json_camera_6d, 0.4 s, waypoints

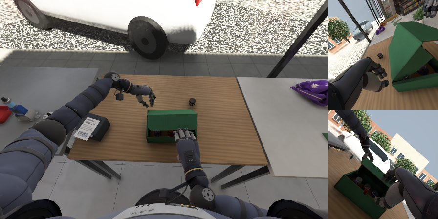R 58 131 571, -7 -8 99, -18 -98 -9, 55, tips 14 12 125, 21 82 125, 4 82 125, -13 82 121, -28 84 109. L -81 -27 752, 23 65 72, -94 33 0, 8, tips 15 -35 125, 21 -58 125, 4 -58 125, -13 -59 121, -28 -61 109. Base. Head 0 54. Camera 706, 0 -58 -81
{"right": {"position": [0.058, 0.131, 0.571], "rotation": [-0.981, 0.184, -0.057, -0.178, -0.980, -0.088], "gripper": 0.055, "thumb": [0.014, 0.012, 0.125], "index": [0.021, 0.082, 0.125], "middle": [0.004, 0.082, 0.125], "ring": [-0.013, 0.082, 0.121], "little": [-0.028, 0.084, 0.109]}, "left": {"position": [-0.081, -0.027, 0.752], "rotation": [0.244, 0.679, -0.692, -0.942, 0.335, -0.004], "gripper": 0.008, "thumb": [0.015, -0.035, 0.125], "index": [0.021, -0.058, 0.125], "middle": [0.004, -0.058, 0.125], "ring": [-0.013, -0.059, 0.121], "little": [-0.028, -0.061, 0.109]}, "base": [0.000, 0.000, 0.000], "head": [0.001, 0.950]}

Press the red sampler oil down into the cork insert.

{"right": {"position": [0.068, 0.158, 0.626], "rotation": [-0.996, 0.094, -0.006, -0.094, -0.995, -0.017], "gripper": 0.055, "thumb": [0.015, 0.012, 0.125], "index": [0.021, 0.082, 0.125], "middle": [0.004, 0.082, 0.125], "ring": [-0.013, 0.083, 0.121], "little": [-0.027, 0.084, 0.109]}, "left": {"position": [-0.121, 0.036, 0.720], "rotation": [0.184, 0.755, -0.629, -0.873, 0.420, 0.249], "gripper": 0.008, "thumb": [0.016, -0.035, 0.125], "index": [0.021, -0.058, 0.125], "middle": [0.004, -0.058, 0.126], "ring": [-0.013, -0.059, 0.122], "little": [-0.027, -0.062, 0.109]}, "base": [0.000, 0.000, 0.000], "head": [-0.005, 0.931]}
